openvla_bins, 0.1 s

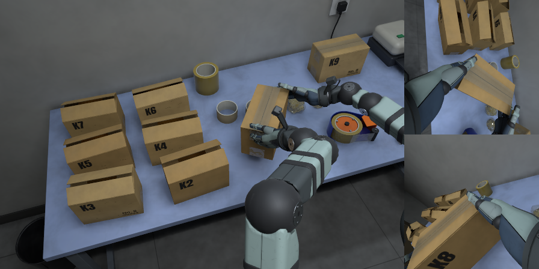R 252 -96 1036, -86 50 -5, -36 -54 76, 28, tips 58 74 73, 27 111 91, 5 118 96, -18 111 91. L 203 -36 947, 18 -60 78, 57 -58 -58, 28, tips 58 -74 73, 28 -110 91, 5 -119 95, -18 -111 92. Camera 970, -7 -63 -77

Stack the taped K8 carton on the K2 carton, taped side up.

124 120 113 128 130 131 43 128 128 128 128 128 128 128 128 128 128 128 128 123 119 114 129 130 130 42 128 128 128 128 128 128 128 128 128 128 128 128
